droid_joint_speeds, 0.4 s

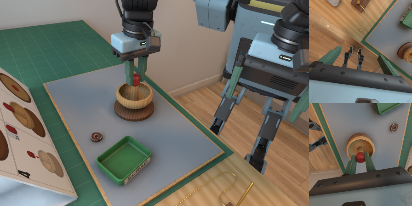R joints -12 136 36 105 120 -69 150, 500 -308 112, 0 0 -100, 94 -35 0, 25. L joints 136 9 -87 82 -75 97 -106, 501 -10 176, 0 0 -100, 0 -100 0, 110. Torso joints 366. Base. Camera 908 -41 426, -70 -35 -63, -51 86 9

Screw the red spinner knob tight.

[0.00, 0.01, 0.00, 0.00, 0.00, -0.01, 0.00, 0.67, 0.00, 0.00, 0.00, 0.01, 0.00, 0.00, 0.01, 0.00, 0.000, 0.000, 0.000, 0.000]
